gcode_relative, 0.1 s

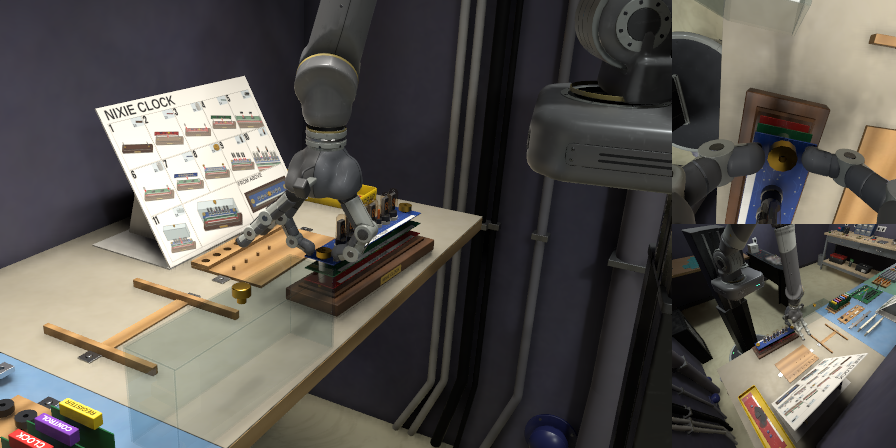R 452 100 87, 0 0 -100, 99 -10 0, 29, tips 0 -28 158, 30 125 157, 0 25 160, -30 124 158. Base. Camera 135 1078 541, 27 -89 -36, -95 -30 3

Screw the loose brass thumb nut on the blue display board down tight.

G91 G1 X-0.3 Y-0.2 Z0.3 A0.0 B0.0 C3.7 S29.4
